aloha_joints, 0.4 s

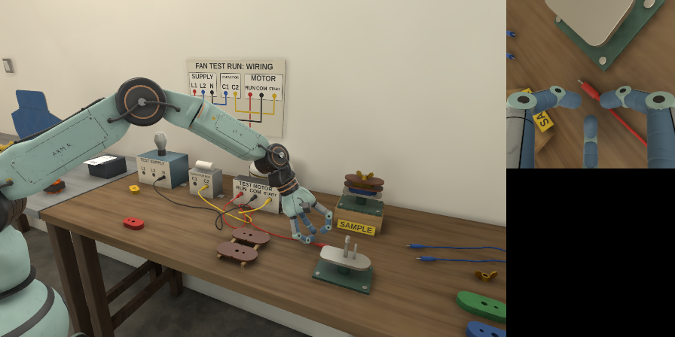R joints 44 45 70 -25 32 -121, 441 -572 36, 7 -55 -83, -10 83 -55, 27, tips 0 -21 133, 19 10 132, -18 11 132. Torso joints 149. Base. Camera -275 -717 489, 85 41 -34, 44 -90 1
[0.774, 0.792, 1.223, -0.434, 0.566, -2.110, 0.19, 0.000, -0.021, 0.133, 0.019, 0.010, 0.132, -0.018, 0.011, 0.132, 0.149, 0.000, 0.000, 0.000]

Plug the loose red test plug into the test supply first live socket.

[0.778, 0.855, 1.168, -0.437, 0.561, -2.096, 0.19, 0.000, -0.021, 0.133, 0.019, 0.010, 0.132, -0.018, 0.011, 0.132, 0.149, 0.000, 0.000, 0.000]
